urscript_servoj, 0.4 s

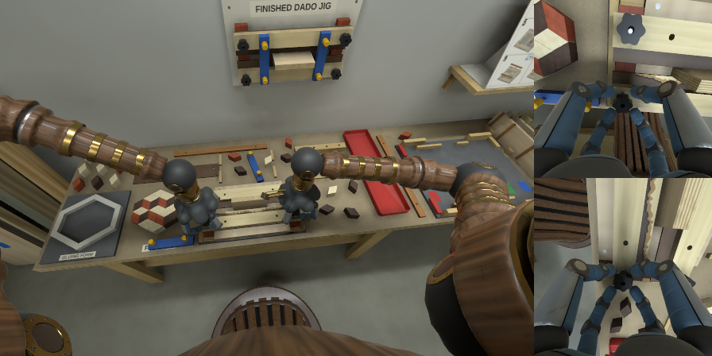R joints 57 64 -110 134 58 -95 121, 438 -153 53, 0 0 -100, 75 -66 0, 44, tips 0 -32 179, 32 0 179, 0 32 178, -32 0 178. L joints 39 101 -130 134 67 -55 -121, 440 167 53, 0 0 -100, 77 -64 0, 44, tips 0 32 179, 33 0 179, 0 -32 179, -32 0 178. Torso joints 444. Base. Camera 107 -9 786, 55 -7 -83, -13 -99 0
servoj([1.0013, 1.1199, -1.9190, 2.3415, 1.0097, -1.6529, 2.1147]) # right
rq_move(198) # right
set_thumb([0.000, -0.032, 0.179]) # right
set_index([0.032, 0.000, 0.179]) # right
set_middle([0.000, 0.032, 0.178]) # right
set_ring([-0.032, 0.000, 0.178]) # right
servoj([0.6834, 1.7550, -2.2634, 2.3451, 1.1764, -0.9571, -2.1149]) # left
rq_move(197) # left
set_thumb([0.000, 0.032, 0.179]) # left
set_index([0.033, 0.000, 0.179]) # left
set_middle([0.000, -0.032, 0.179]) # left
set_ring([-0.032, 0.000, 0.178]) # left
set_torso([0.444])
set_base([0.000, 0.000, 0.0000])

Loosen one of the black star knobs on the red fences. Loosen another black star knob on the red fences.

servoj([1.0547, 0.9776, -1.8730, 2.3427, 0.9366, -1.7868, 2.6451]) # right
rq_move(197) # right
set_ring([-0.032, 0.000, 0.179]) # right
servoj([0.6094, 1.8368, -2.3370, 2.3431, 1.1831, -0.8484, -2.6779]) # left
set_index([0.032, 0.000, 0.179]) # left
set_ring([-0.032, 0.000, 0.179]) # left
set_base([0.000, 0.000, -0.0004])
